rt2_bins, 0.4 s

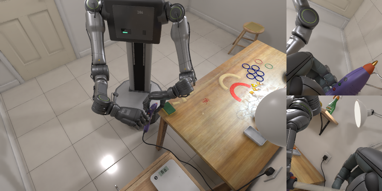R 749 141 256, 8 52 -85, 15 83 53, 0, tips 19 43 127, 22 64 129, 8 54 74, -12 52 67, -24 45 64. L 626 171 206, 46 -27 -84, 41 91 -6, 25, tips 19 -34 147, 26 -77 149, 5 -77 149, -15 -76 145, -33 -72 130. Camera 1171 182 1052, -61 -7 -79, -12 99 0

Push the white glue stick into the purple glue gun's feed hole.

0 129 128 126 130 134 128 255 128 128 128 128 128 128 128 128 128 128 128 128 128 128 128 128 128 128 128 128 128 233 128 128 128 128 128 128 128 128 128 128 128 128 128 128 128
